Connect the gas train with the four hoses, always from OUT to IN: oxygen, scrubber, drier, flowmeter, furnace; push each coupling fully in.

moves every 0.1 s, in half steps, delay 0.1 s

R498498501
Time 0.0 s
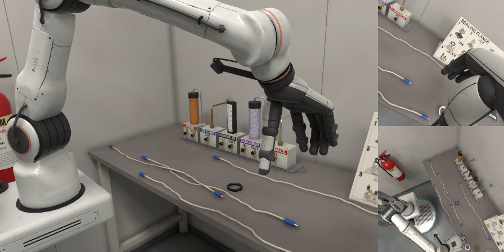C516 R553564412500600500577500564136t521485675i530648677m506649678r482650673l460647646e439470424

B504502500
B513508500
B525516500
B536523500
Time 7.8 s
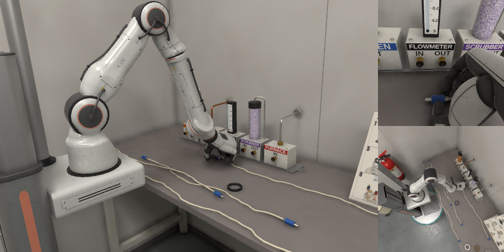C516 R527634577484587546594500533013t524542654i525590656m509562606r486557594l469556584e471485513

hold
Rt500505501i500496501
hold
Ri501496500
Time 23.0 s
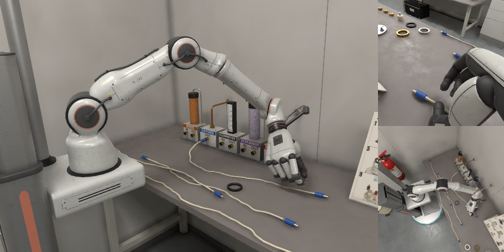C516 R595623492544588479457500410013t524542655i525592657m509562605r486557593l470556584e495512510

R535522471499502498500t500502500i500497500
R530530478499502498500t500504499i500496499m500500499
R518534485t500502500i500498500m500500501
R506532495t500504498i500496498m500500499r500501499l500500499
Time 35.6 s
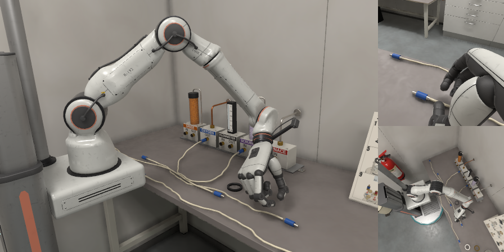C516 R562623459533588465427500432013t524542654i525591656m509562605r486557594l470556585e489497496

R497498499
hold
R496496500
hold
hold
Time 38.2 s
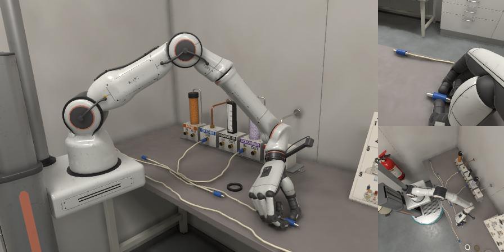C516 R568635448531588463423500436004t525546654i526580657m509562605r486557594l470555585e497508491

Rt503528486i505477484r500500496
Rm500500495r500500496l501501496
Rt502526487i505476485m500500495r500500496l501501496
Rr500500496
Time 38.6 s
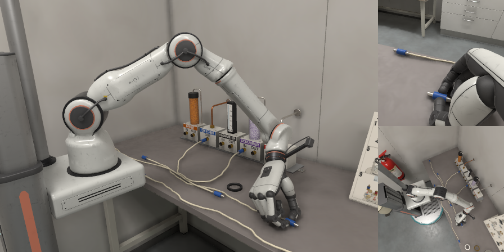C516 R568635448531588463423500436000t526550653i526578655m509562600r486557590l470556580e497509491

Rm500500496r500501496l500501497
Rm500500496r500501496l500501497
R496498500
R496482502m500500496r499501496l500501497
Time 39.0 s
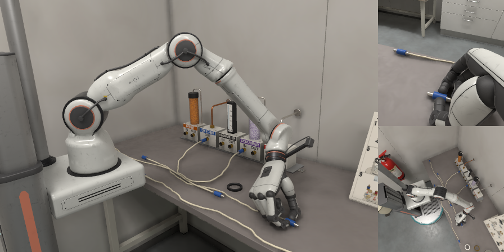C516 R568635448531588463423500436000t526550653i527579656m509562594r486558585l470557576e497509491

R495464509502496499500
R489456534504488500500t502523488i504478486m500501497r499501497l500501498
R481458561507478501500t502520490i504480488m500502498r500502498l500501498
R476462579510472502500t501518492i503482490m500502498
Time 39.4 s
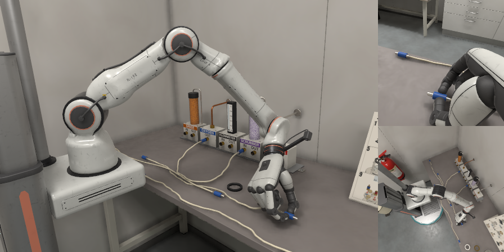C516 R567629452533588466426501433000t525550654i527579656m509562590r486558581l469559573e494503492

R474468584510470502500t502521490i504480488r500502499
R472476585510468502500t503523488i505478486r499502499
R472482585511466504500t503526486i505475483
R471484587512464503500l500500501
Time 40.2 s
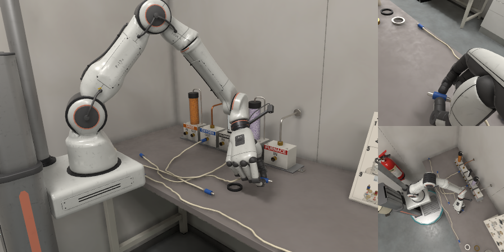C516 R558620491539592497467512406000t525550654i526579656m509564588r485561579l468559572e473483503

R478494582512462503500
R482498581513464501500
R483500580513464501500
R484500577513464501500
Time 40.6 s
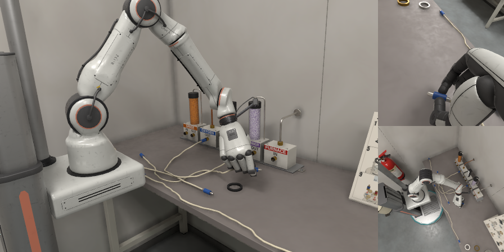C516 R553619511537592516493519402000t525550654i526579656m509564588r485561579l468559572e465478506

R486502576513464501500
R490504575513464501500
R493508571513464501500
R496510570513464501500
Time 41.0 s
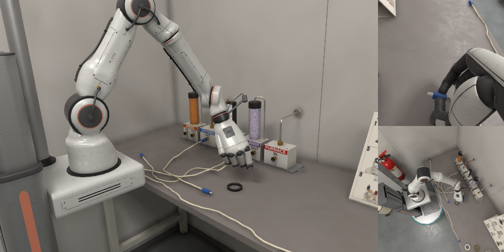C516 R551620529530590532519528406000t525550654i526579656m509564588r485561579l468559572e461476508

R498510564513464501500
R505512559514464498500
R509514555514466498500
R513514544514470498500
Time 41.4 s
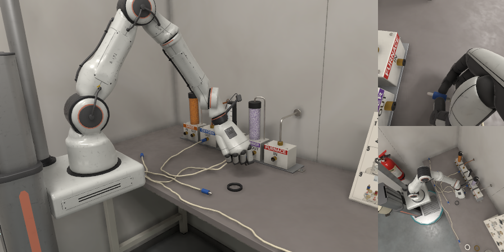C516 R550623545519586547544535418000t525550654i526579656m509564588r485561579l468559572e462477509

R519512533512474497500
R522510525509484496500
R524504520505494498500
R518500510
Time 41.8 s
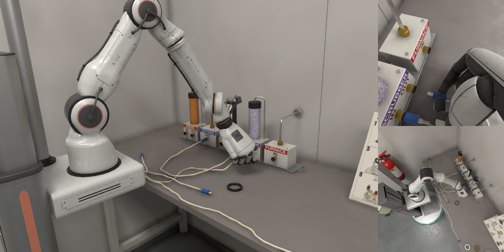C516 R553626554510582557560540431000t525550654i526579656m509564588r485561579l468559572e466480510

Rt503524487i505477485l501500500
Rt502521489i504479487
Rt502517492i504483490m500501498r500501498l500501499
Rt501513494i502487492l500501498
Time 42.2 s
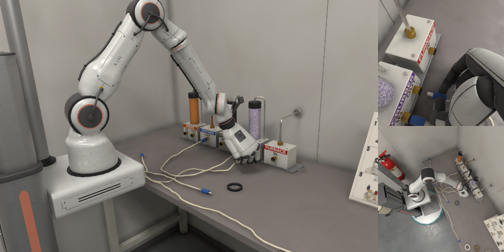C516 R556626556510581557560541432000t525550654i526579656m509564588r485561579l468559572e468481510

Rt501511495i502488494m500500499l501500499
R499500498m500500501r500500501
hold
R499498498
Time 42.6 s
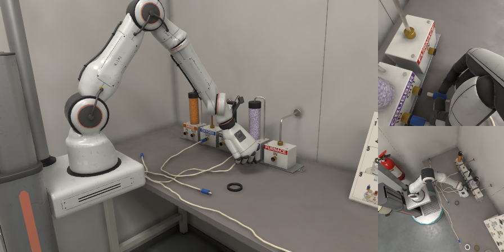C516 R556626556510581557560541431001t525550654i526579657m509565587r485562578l468560571e468481510

hold
Rm500499501l501500501
R499498498
R501498502498502501500
R506496508497504503500
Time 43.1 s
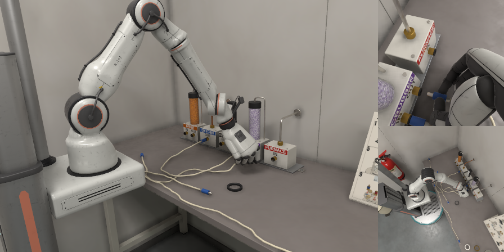C516 R556626556510581557560541431001t525550654i526579657m509564588r486562579l469560571e468481510

R508496514497506503500
R510498513
R509498511498502501500
R509498509498506501500
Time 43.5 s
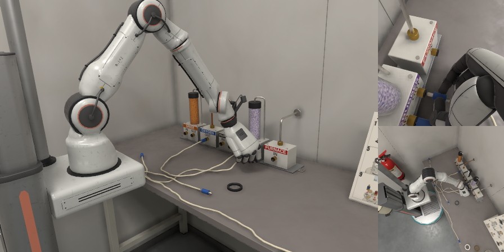C516 R558626558511583555557541429001t525550654i526579657m509564589r486562579l469560571e469482512

R508498507497512503500
R511496510496518506500t502514493i503485491
R515496513494520507500t504517492i504483489
R516498515495518504500t505520490i504481488
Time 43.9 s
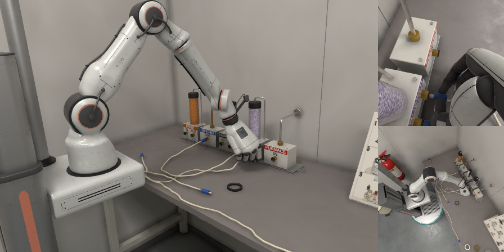C516 R559626559513584552550540423001t522549654i526579657m509564589r486562579l469560572e470484514

R512498512497514503500t507523489i505479488
Rt507526487i505477486
Rt507527486i505476485
hold
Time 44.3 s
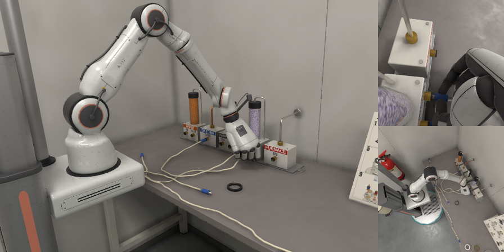C516 R560626560515586549541539418001t521549654i526578655m509564589r486562579l469560572e470486517

hold
R514500507504502505500
R517500508508502507500
R518498510
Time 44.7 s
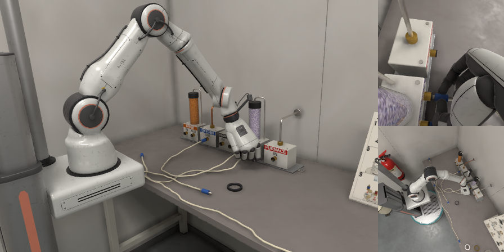C516 R560626560514586550540541418001t520549654i526578656m509564589r486562579l469560572e471486516

hold
hold
hold
hold
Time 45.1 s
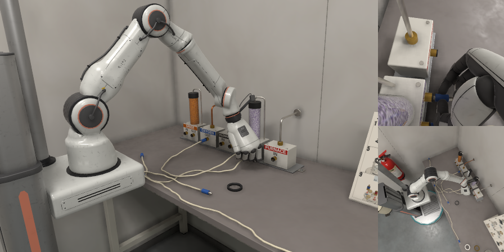C516 R561626561512585551539543419000t518549654i527578656m509564589r486562579l469560572e472486516

R514496511499504498500
R514496511498508495500
R515496513495508494500
R515496513495508494500
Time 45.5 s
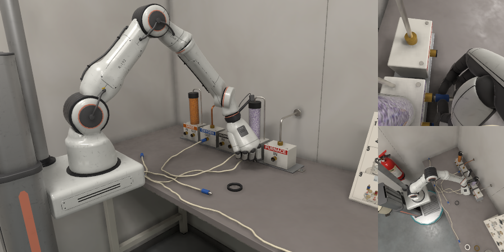C516 R561626561515585550538542417000t517550653i527578656m509564589r486562579l469560572e471486517

hold
hold
hold
R508498503503494497500
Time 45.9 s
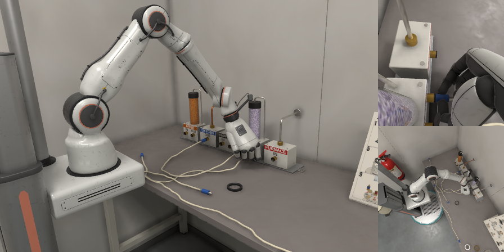C516 R561626561519586547537539415000t517550654i527578656m509564589r486562579l469560572e471487518

R504498500505488496500
R501498497505486496500
R498498495505486496500
R496498495
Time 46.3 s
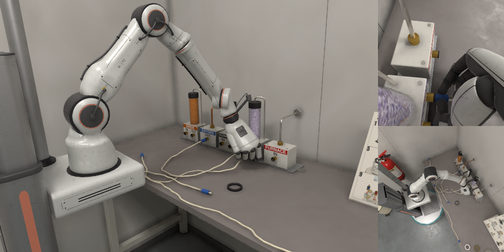C516 R561626561518585551544539419000t519549654i527578656m509564589r486562579l469560572e470486517

hold
R497498497500500500500
Rt507524487i504479486
Rt505520491i503483490
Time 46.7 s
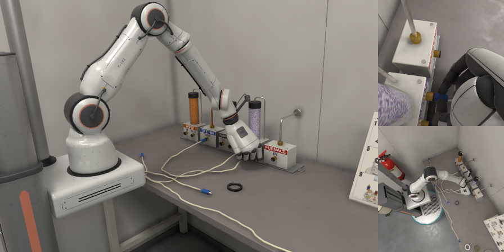C516 R561626561516584552547540421000t520549654i527578656m509564589r486562579l469560572e470485516

Rt502507497i501494497
R496498495t500499500i500501500
Rt500499500
Rt500498500i500501500
Rt500498500i500502500
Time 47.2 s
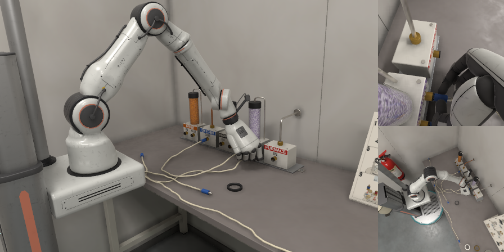C516 R561626561516584552547540421003t520547655i527579656m509564589r486562579l469560572e470485516

R498496495t500495500i499507500m500499503r500499502l500499502
R501480488t502494500i498510500m500499508r500500505l501496504
R499462483t503499500i499505500m500499508r500498506l500498505
R475458487498500501500t503497500i499505500m500500509r500497509l501498508
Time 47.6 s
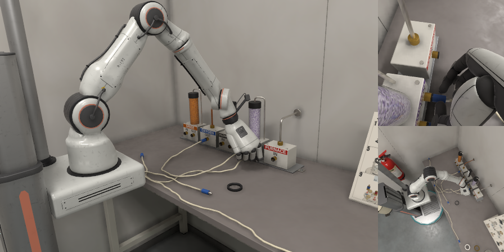C516 R561624560517584552547540421010t521543655i526586656m509563592r486561582l469558574e469484515

R445464499496500502500t502500500m500500508r500497507l501499507
R416474514494498501500m500499507r500499503l501500504
R400482521494496501500r500500503l501500502
R393488524492494501500l501500502
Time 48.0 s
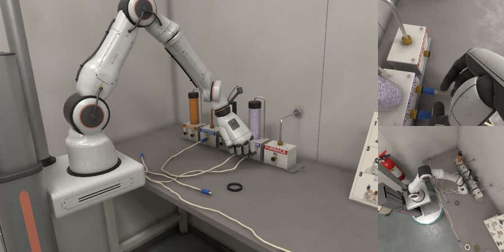C516 R550617559516585550547538420014t524541655i525591656m509562603r486558590l469556582e460477512

R390490523491492500500m500500501
R390492523493490499500r500499502l500500502
R392496523493490499500
R392498523493488499500
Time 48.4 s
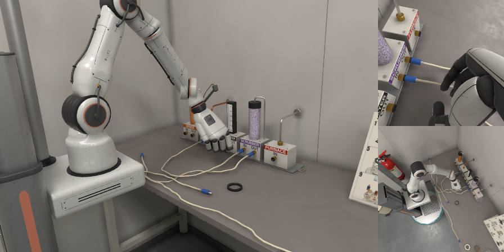C516 R527615565515588546551532420013t524542655i525591656m509561605r486558593l470556584e447471512

R392498523492484497500
R392500523494482496500
R392502523494480496500
R391504521493478494500
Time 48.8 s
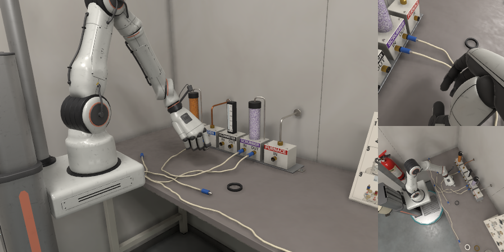C516 R504614570514590542560526424013t524542655i525591656m509561605r486557594l469556585e437468512

R391504521495476494500
R389506522497476493500
R394506522499474492500
R392508523498472490500
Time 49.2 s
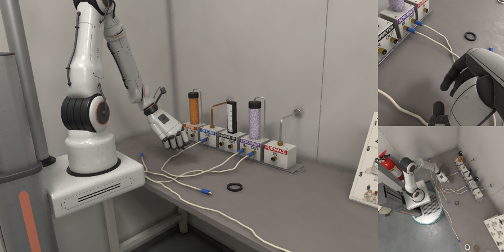C516 R480615575514591540573518434013t524542655i525591656m509561605r486557594l469556585e427467513

R394510522500470489500
R393512520500468491500
R395514521502468490500
R397518520503468488500
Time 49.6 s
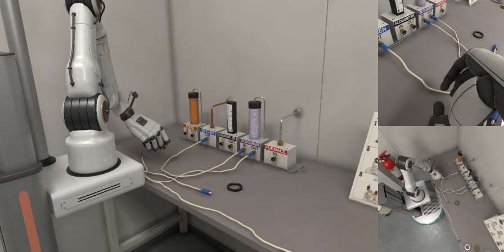C516 R457617580514590541586509451013t524542655i525591656m509561605r486557594l469556585e418468516

R404522517504472489500
R422522513503476492500
R447520509502482495500
R472512506503490497500
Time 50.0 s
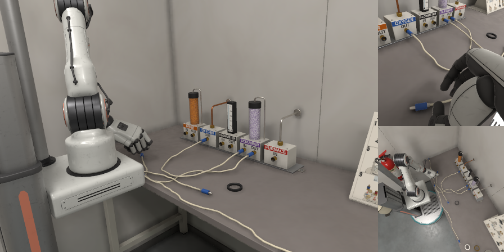C516 R436621585514588545595501469013t524542655i525591656m509561605r486557594l469556585e407472523

hold
hold
hold
hold
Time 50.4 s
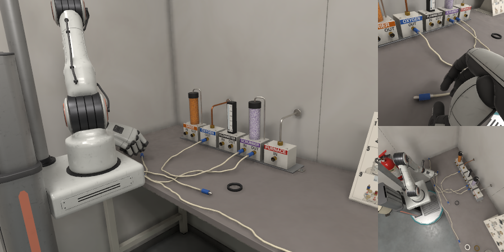C516 R433623586514587547596499473013t524542655i525591656m509561605r486557594l469556585e404473525

R512508512498494501500
R523516527498490501500
R528524533501486502500
R527528532503484501500t500502500i500498500
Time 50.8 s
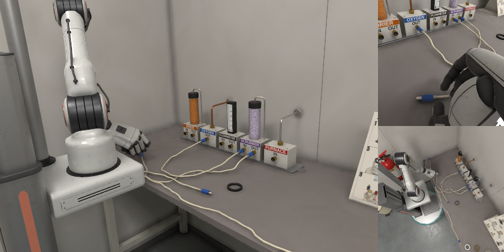C516 R435625589512588547597500477013t524542655i525591656m509561605r486557594l469556585e405474528

R521532521500484500500t500504499i500497499m500500499r500500499l501500499
R512532512500486500500t500502500i500498500m499500500r500499500l501500500
R505530502502492499500t501504499i501496499m500500499r500500499l501500499
R503526497t501508497i501491497m500500496r500500496l500500496
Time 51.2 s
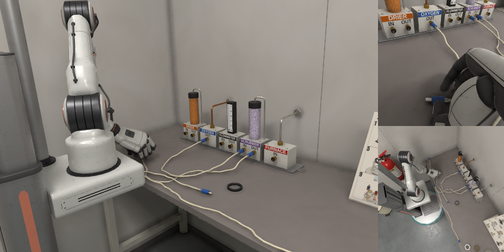C516 R439632594505588548599500488009t524545654i525589656m509561604r486557593l470556584e408479535

R499514498t500501500i500498500m500501501r500501500l500499500
R499504498500500500500t499497501i499503501r500500502l500500502
Rt499494503i499506502
Rt499498502i500500502l500500501
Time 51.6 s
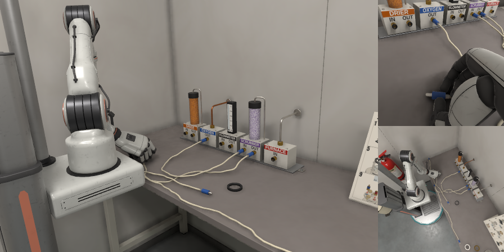C516 R439635594505587548599500489004t525548653i525586655m509562604r486557593l470555584e407481539

Rt499503501i500497501
Rt499505501
Ri500496501
Rt499499501i500496501
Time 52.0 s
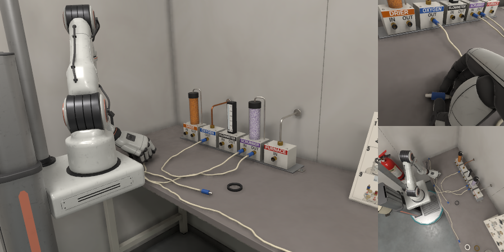C516 R439635594505587548599500489003t525549654i525585656m509562605r486557594l470555585e408481538

Rt500507496i501492496m500500498r500500498l501500498
Rt501517491i503483490m500499495r500500496l501501496
Rt503526486i505477485r500500496
Rt502524487m500500495r500500496l501501496
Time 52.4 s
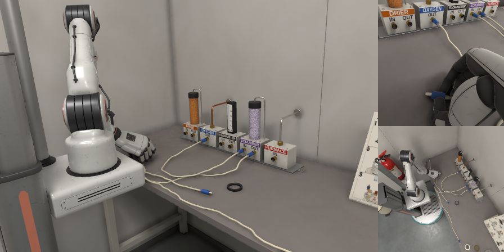C516 R439635594505587548599500489000t526551653i526582655m509562603r486557592l470556583e408481538

Rt502525487i505478488m500500495r500500496l501501496
Rr500500496
Rm500500496r500501496l500501497
Ri505478487m500500496r500501496l500501497
